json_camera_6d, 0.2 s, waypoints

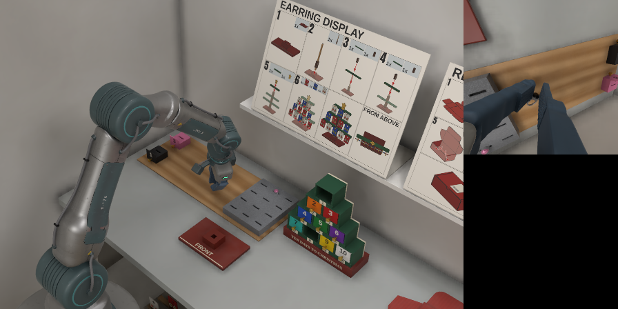R -48 77 1866, -11 52 85, -28 -83 47, 12. Base. Camera 1277, 0 -78 -62
{"arm": {"position": [-0.048, 0.077, 1.866], "rotation": [-0.952, 0.187, -0.240, -0.284, -0.834, 0.474], "gripper": 0.012}, "base": [0.000, 0.000, 0.000]}

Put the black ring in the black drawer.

{"arm": {"position": [-0.048, 0.075, 1.865], "rotation": [-0.934, 0.248, -0.255, -0.345, -0.811, 0.473], "gripper": 0.009}, "base": [0.000, 0.000, 0.000]}
